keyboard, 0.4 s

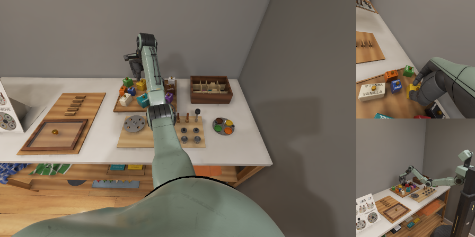R -248 490 710, -11 99 -7, -56 0 83, 7, tips 20 37 148, 21 74 149, 8 53 89, -13 48 79. Base. Head 20 52. Camera 624, 0 78 62, 100 0 0

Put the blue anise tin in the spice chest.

> a28 f33 s1 k1 e3 j2 z7
